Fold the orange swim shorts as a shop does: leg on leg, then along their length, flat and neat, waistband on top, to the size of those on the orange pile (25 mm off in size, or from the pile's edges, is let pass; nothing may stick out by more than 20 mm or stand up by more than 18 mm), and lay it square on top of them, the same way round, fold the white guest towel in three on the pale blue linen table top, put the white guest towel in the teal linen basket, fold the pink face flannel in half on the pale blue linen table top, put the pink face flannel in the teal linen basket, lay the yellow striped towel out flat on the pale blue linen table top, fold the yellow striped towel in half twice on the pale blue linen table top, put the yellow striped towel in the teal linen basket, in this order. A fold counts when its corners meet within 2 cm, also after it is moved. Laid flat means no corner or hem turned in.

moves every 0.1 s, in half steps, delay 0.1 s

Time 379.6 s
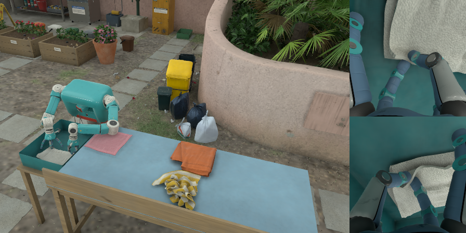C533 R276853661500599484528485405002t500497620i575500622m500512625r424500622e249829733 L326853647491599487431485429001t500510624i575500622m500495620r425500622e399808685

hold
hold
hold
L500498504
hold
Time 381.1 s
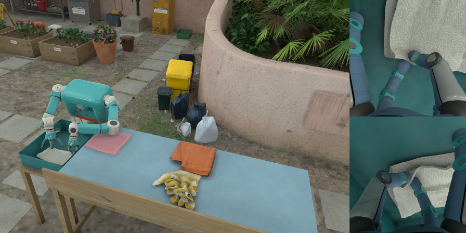C533 R276853662500599484528485405002t500497620i575500622m500512625r424500622e249830734 L326852648491599487431484429001t500510624i575500622m500495620r425500622e399808685

Lt500500499m500494500
hold
Lt500500499m500494500
Lm500493501
Lm500492501
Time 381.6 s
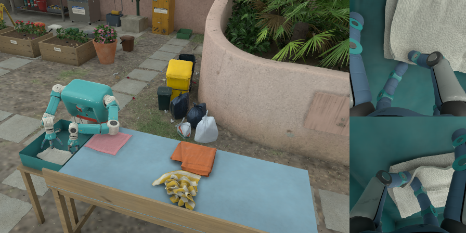C533 R276853662500599484528485405002t500497620i575500622m500512625r424500622e249830734 L326852648491599487431484429006t500510623i575500622m500490620r425500622e399808685

L500500504m500492502
Lm500491502
Lm500491502
Lm500491501
Lm500492501
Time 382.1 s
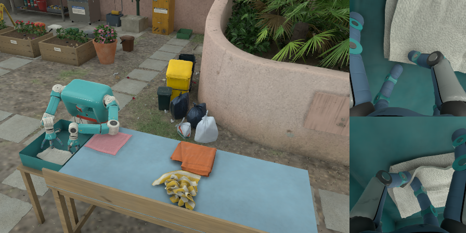C533 R276853662500599484528485405002t500497620i575500622m500512625r424500622e249830734 L326852648491599487431484429018t500510623i575500622m500479622r425500622e399808685

Lm500494500
hold
Rt500491502m500499498
Rt500492499
Rt500491499
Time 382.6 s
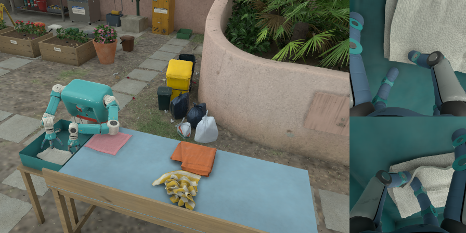C533 R276853662500599484528485405003t500496621i575500622m500512625r424500622e249830734 L326852648491599487431484429026t500510623i575500622m500470623r425500622e399808685

Rt500489501
Rt500486503
Rt500484503
hold
hold
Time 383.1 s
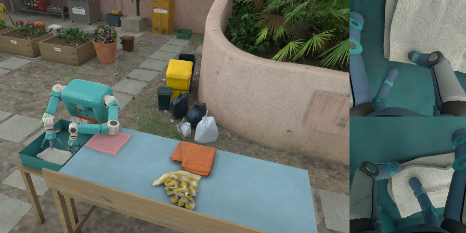C533 R276853662500599484528485405022t500477623i575500622m500511623r424500622e249830734 L326852648491599487431484429026t500510623i575500622m500470623r425500622e399808685

hold
Rt500499500
hold
hold
R504490506 L500494504
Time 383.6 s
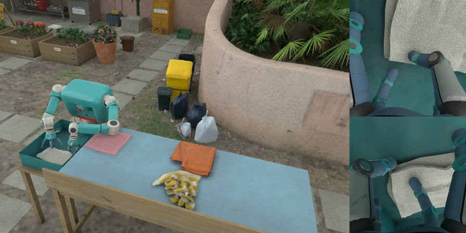C533 R276853662500599484528485405028t500470623i575500622m500511623r424500622e249830734 L326852648491599487431484429026t500510623i575500622m500470623r425500622e399808685

R504476506e512460494 L500482504e464500499
R506458506496498500500e516442497 L500464504498500500500e462486503
R510442508e516428499 L500452506e462474505
R510436506e516422497 L500448506e460470505
R508440506496498498500e514426498 L500452504e460472503
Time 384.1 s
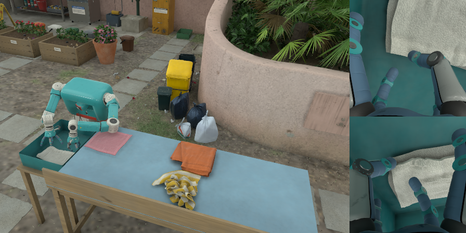C533 R277845662499599484528484405028t500470623i575500622m500511623r424500622e250823734 L326845648492599486431484430026t500510623i575500622m500470623r425500622e399803686

R508446506494496498500e514430498 L500458506e460474505
R510450506e514430500 L500462508e462474505
R512446506e514426498 L498462508e460472505
R512444506492496500500e514426498 L496462508500502502500e458472503
R512442506e514426498 L496462508e458472505
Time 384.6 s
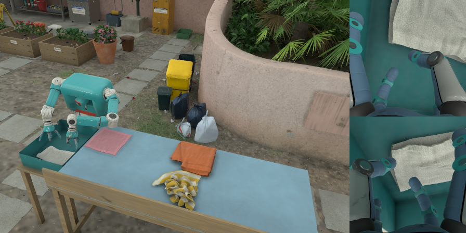C533 R277833662500599484528485405028t500470623i575500622m500511623r424500622e252810736 L326833648492599486431484429026t500510623i575500622m500470623r425500622e398793689

R514440506492494498500e516424497 L498462510e458472505
R514444506e516426497 L496464510500502500500e456472505
R514456506e516432497 L496476510500504500500e456480505
Re514450496 L496492512
hold
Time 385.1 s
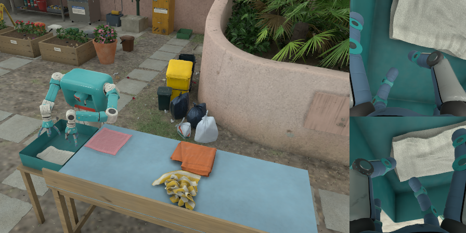C533 R276824662500599484528485405028t500470623i575500622m500511623r424500622e253798738 L326824648492599486431484429026t500510623i575500622m500470623r425500622e397784691

hold
hold
hold
R514460506490500496500t500510500i516500490m500509500r484500491 L494488512500502500500t500509500i517500490m500510500r484500490
R514448506492504496500 L494480512t500510500
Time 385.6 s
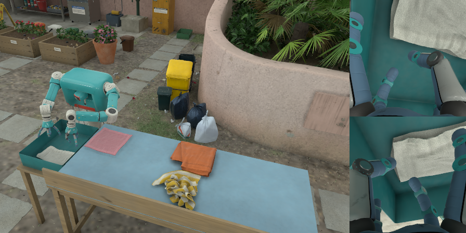C533 R276825662499599485528485405028t500470623i575500622m500511623r424500622e254798739 L326825648492599486431485429026t500510623i575500622m500470623r425500622e397784691

R514436508494508496500t500507500i514500492r487500491 L492470512502500500500i514500491m500508500r487500492
R514430510494514496500i508500494r494500495 L494466512502500500500t500504500i509500493r492500494
R514430512494516496500i506500495r497500497 L492464512502500500500i506500495r494500496
R514436512496518496500i505500496r496500497 L490464512504500500500r495500496
R514446512496518494500e505436484 L488468512504500500500
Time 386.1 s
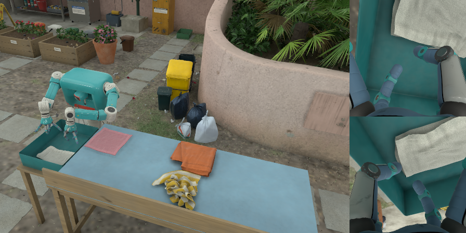C533 R276816663499599488513489402027t500479623i593500611m500520623r410500614e255792737 L326818647493599488433487427027t500520623i594500610m500480623r407500611e395780690

R514454512494516494500e494438486 L488474512502500498500
R512456512494516496500r497500497e494438490 L488478512504500498500r498500498
R514458514494514496500r497500497e500440490 L486480514504498498500
R518462515494514494500r497500497e502446492 L484482514504498498500
R519462517494514494500e504448492 L482482515506500498500
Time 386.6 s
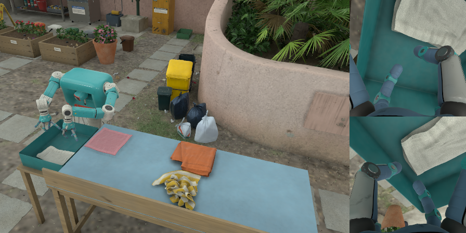C533 R274811665499600495490495401028t500479623i597500608m500520623r407500612e252785735 L325812646496600493438492422027t500520623i596500609m500480623r406500610e390776689

R519462519494514494500e504450492 L480482515506500496500
R521466521494512496500e508454492 L478484515504502496500
R521468521494512496500e512456492 L475484517502502498500
R523470523496512496500e514460496 L473484519502504498500
R521472525496510496500e512464496 L471484521502506498500
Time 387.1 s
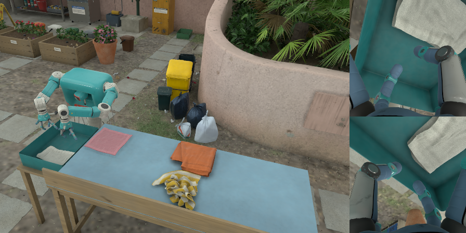C533 R272809667501600501467501406028t500479623i597500608m500520623r407500611e247781734 L322809644501600501445501417027t500520623i596500609m500480623r405500610e383772689

R521474525496508496500e514466496 L469486525500508498500
R525476523494504496500e516466493 L469488529498510500500
R527476521492500496500e516470495 L471490531498514502500
L473490533496516502500
hold
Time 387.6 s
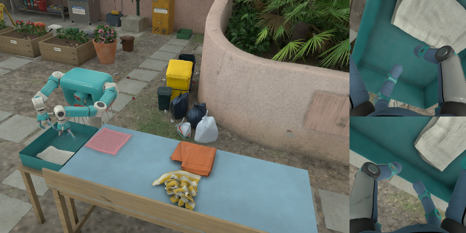C533 R271808669504600505451507413028t500479623i597500608m500520623r407500611e243779735 L321808642503600506450507413027t500520623i596500609m500480623r405500610e376769690

R528480515
hold
hold
hold
B500500498
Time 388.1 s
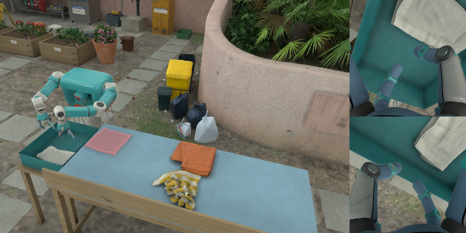C533 R271808669504600505450507413028t500479623i597500608m500520623r407500611e243779735 L321808641503600506451507413027t500520623i596500609m500480623r405500610e375769690

B499500492
B497500482
L473488541 B496500469
R525478517 L469488541 B495501457
B492501447
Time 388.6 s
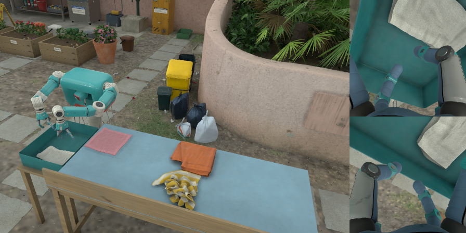C533 R268808671504600505448507415028t500479623i597500608m500520623r407500611e241779738 L317808642503600506449507415027t500520623i596500609m500480623r405500610e372769689

R521480519490488498500 L465488547 B489500437
R521474523 L464486551 B490498432
R531470517484482501500 B493495426
R544466511482480503500 B495494420
R548462510482480503500 B496491416
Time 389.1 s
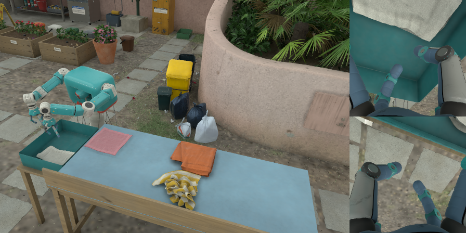C533 R246810689506600507431509428028t500479623i597500608m500520623r407500611e233781760 L289808651504600505432507427027t500520623i596500609m500480623r405500610e352769687

R542464509482480503500 L485490540 B495488415
R546464507 B494485415
B493482415
R546466501484480507500 L495490540496514504500 B493479411
L495490542 B494476407
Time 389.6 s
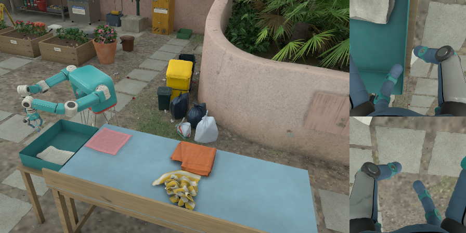C533 R223808718506600503414507449028t500479623i597500608m500520623r407500611e228781790 L253808670506600504414507449027t500520623i596500609m500480623r405500610e323769686

R532478487 L489500526 B489477388
R510496490494492500500 L490512510500506500500 B485479377
R506498502498498500500 L502504502502498498500 B484481376
R508498504500500500500i499500501 L510502496502496498500r498500498 B483483375
R500504506500502500500i499500500 L506506498500496498500r497500497 B482486382
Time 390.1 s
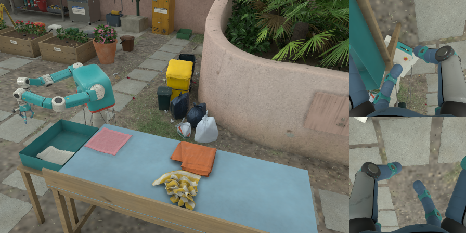C533 R209805745504600499407504463028t500479623i597500608m500520623r407500611e228780814 L225807696505600501404505472027t500520623i596500609m500480623r405500610e295769697

R506502506498500500500 L510504498500496500500 B482488390
R514496502498498500500i501500499 L514500496 B485489398
R508500504498498500500i502500498 L506502502502498500500 B489489408
Ri502500498e519480463 L504504506500498498500 B490490427
R520484501i503500497 L512494506 B494486445
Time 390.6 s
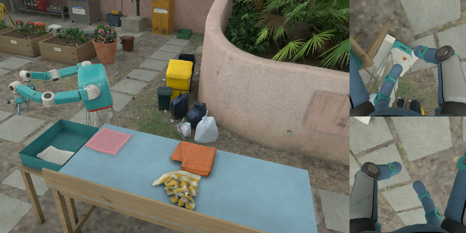C533 R198809782507600500401507491028t500479623i594500611m500520623r407500611e235779843 L203809726507600501400507493027t500520623i596500609m500480623r405500610e272769713

R500500502496496500500i502500498 L492506504498496498500 B496482476
R496512494 L496518486 B497480485
R504504506500502498500 L506500498 B492479494
R504504514500504498500i502500498 B480478501
R510502504502502498500e517476453 L508500494 B466481486
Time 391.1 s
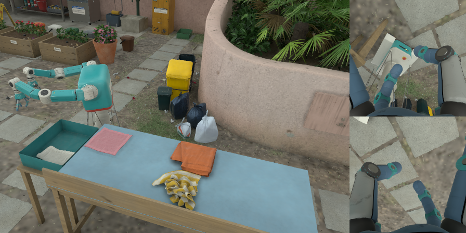C533 R198807793506600498400506498028t500479623i593500612m500520623r407500611e240779850 L198808737507600500400507500027t500520623i596500609m500480623r405500610e265768721

R506504512i502500498 L506498506 B455484477
Ri504500496 B446485476
R540476493 B439485476
R556450484492484514500 L536484511 B437487476
R547448478489478518500e509454464 L521490537500510504500 B439488476
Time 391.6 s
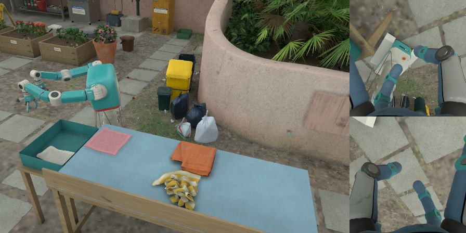C533 R218813798512599502401512505028t500479623i592500612m500520623r407500611e263782853 L222809735509600501401509493027t500520623i596500609m500480623r405500610e291768721

R537454467493478516500e511450464 L509498534500514504500 B444488476
R509480460 L498510504502510502500 B452489476
R482526485504502494500 L489526476504498496500 B464489476
R476530509504508492500e507488480 L488516488 B478490476
R473532519504510492500e507500484 B490490478
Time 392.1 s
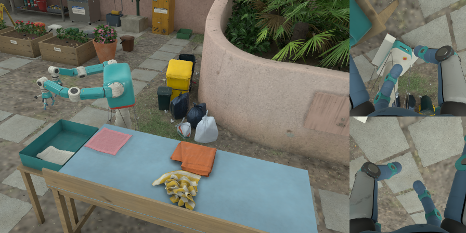C533 R250804800503600498400503494028t500479623i592500612m500520623r407500611e289777854 L251806745506600501400506498027t500520623i596500609m500480623r405500610e315769728

Re508506486 L490510498 B496490489
R500502498e509502482 L500500492 B497489509
R502498496e509496484 L502498494498498502500 B497488524
Re502490494 B497489533
L502502498 B497490541
